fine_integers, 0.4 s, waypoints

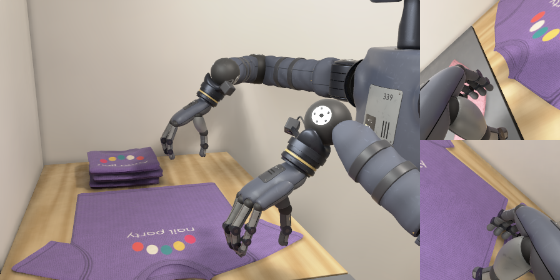R 506 -236 914, 0 0 -100, 100 -1 0, 62, tips 15 9 125, 21 86 125, 4 86 125, -12 86 122, -28 89 109. L 467 224 879, 0 0 -100, -100 1 0, 63, tips 15 -8 125, 21 -86 126, 4 -86 125, -12 -86 122, -28 -89 109. Base. Camera 703 925 1226, -21 -95 -23, -98 22 -2
50578,-23552,91395,-22295,-22110,-7,6227,1499,853,12468,2094,8597,12542,412,8562,12540,-1238,8624,12170,-2774,8892,10932,46660,22371,87924,22099,-22287,-4,6276,1515,-787,12470,2093,-8574,12573,411,-8552,12538,-1241,-8611,12161,-2770,-8896,10931,0,0,0

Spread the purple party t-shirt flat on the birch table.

50501,-28835,84243,-22306,-22119,-4,6211,1522,854,12471,2091,8545,12472,408,8520,12537,-1241,8605,12170,-2774,8992,10932,51013,14844,84373,22107,-22298,37,6299,1527,-765,12469,2091,-8592,12573,406,-8510,12535,-1244,-8593,12160,-2770,-8996,10931,3,0,2
